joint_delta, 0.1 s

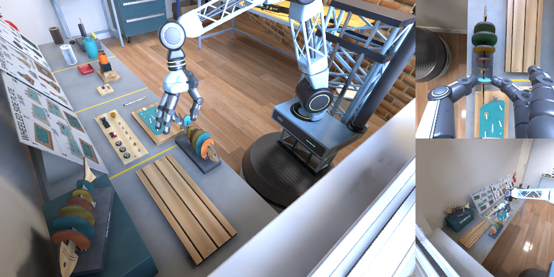R joints 26 21 16 90 15 73 -22, 707 -65 897, 3 34 -94, 99 9 7, 26, tips 0 -27 175, 30 99 175, 0 23 177, -30 101 174. Torso joints 183. Camera 985 522 1439, -38 -60 -71, -86 52 2

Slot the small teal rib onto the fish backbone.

R500502500504500494498485t500517494i500500500m500474489r500500500
